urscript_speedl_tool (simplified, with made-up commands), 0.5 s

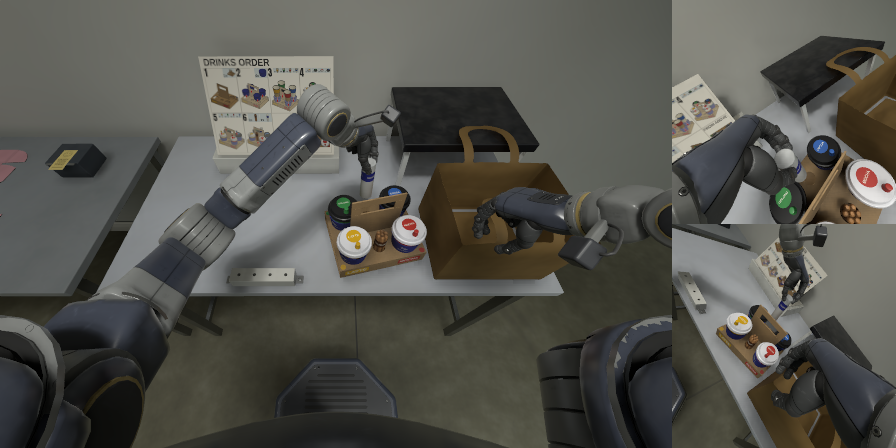R 278 398 235, 0 100 0, -48 0 88, 24, tips 15 27 124, 24 66 126, 6 66 125, -10 40 66, -22 39 60. L 82 443 477, 30 95 -8, -24 -1 -97, 23, tips 15 -26 124, 24 -62 125, 6 -65 125, -10 -43 56, -22 -42 51. Base. Head 0 56. Camera 720, 0 83 56, 100 0 0

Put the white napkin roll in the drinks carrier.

right: speedl(in_tool([0.001, 0.000, 0.000, 0.00, 0.00, 0.00]), a=5)
right: rq_move(191)
right: set_thumb([0.000, 0.000, 0.000])
right: set_index([0.000, 0.000, 0.000])
right: set_middle([0.000, 0.000, 0.000])
right: set_ring([0.000, 0.000, 0.000])
right: set_little([0.000, 0.000, 0.000])
left: speedl(in_tool([-0.017, -0.016, 0.154, 0.00, -0.01, 0.04]), a=5)
left: rq_move(233)
left: set_thumb([0.000, 0.000, 0.000])
left: set_index([0.000, 0.000, 0.000])
left: set_middle([0.000, 0.000, 0.000])
left: set_ring([0.000, 0.000, 0.000])
left: set_little([0.000, 0.000, 0.000])
set_base([0.000, 0.000, 0.000])
set_head([0.00, 0.00])
